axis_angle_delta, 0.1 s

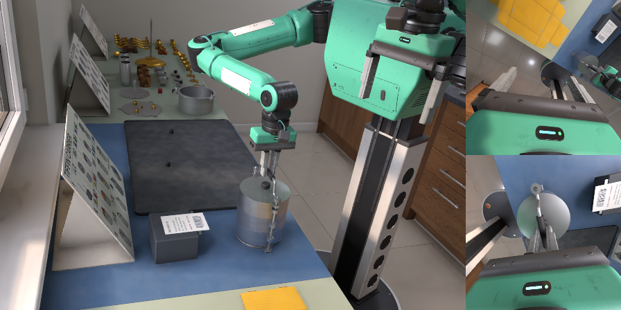R 466 0 968, -1 0 -100, 94 -33 -1, 13. L 531 331 1287, 0 -1 -100, 0 -100 1, 110. Base. Camera 1168 691 1504, -57 -68 -46, -80 60 10

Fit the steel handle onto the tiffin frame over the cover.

right position: 0.1 0.1 -1.1; rotation: 0.53 -0.14 -0.84 0.3; gripper: 0.0
left position: 0.1 0.1 0.0; rotation: 0.65 0.69 0.32 0.1
base: 0.0 0.0 0.0
